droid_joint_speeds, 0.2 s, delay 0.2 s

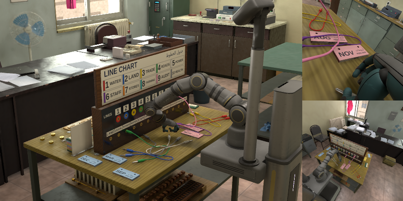R joints 0 57 18 76 136 -87 6, 498 -27 28, 21 -32 -92, -83 -55 0, 15, tips 14 20 91, 14 58 91, 5 36 62. Torso joints 552. Base. Camera -736 1706 942, 59 -74 -32, -79 -62 -1

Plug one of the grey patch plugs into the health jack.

[-0.16, -0.11, 0.01, 0.24, 0.27, -0.16, 0.72, 0.82, 0.000, 0.000, 0.000, 0.000, 0.000, 0.000, 0.000, 0.000, 0.000, 0.000, 0.000, 0.000, 0.00]
